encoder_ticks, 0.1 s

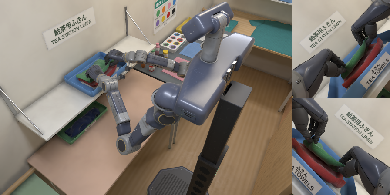R joints 26 43 -58 89 4 -40 28, 665 -52 413, 62 14 -77, 72 29 63, 0, tips 15 34 124, 21 49 125, 5 49 126, -13 47 122, -28 49 109. L joints 29 36 -51 95 12 -41 11, 645 81 418, 62 -14 -77, -71 32 -63, 0, tips 15 -38 126, 23 -51 126, 4 -52 126, -13 -47 121, -28 -49 109. Torso joints 836. Base. Camera -180 735 1279, 40 -57 -72, -82 -57 0
2341,2534,1391,3063,2093,1591,2362,0,15,34,124,21,49,125,5,49,126,-13,47,122,-28,49,109,2373,2456,1471,3130,2187,1578,2169,0,15,-38,126,23,-51,126,4,-52,126,-13,-47,121,-28,-49,109,836,0,0,2048

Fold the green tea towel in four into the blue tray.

2344,2532,1389,3069,2099,1580,2359,0,18,64,111,19,33,118,5,41,121,-12,48,122,-28,50,109,2378,2447,1468,3135,2187,1573,2166,0,18,-71,110,19,-33,119,5,-42,121,-13,-46,121,-28,-50,109,836,0,0,2048
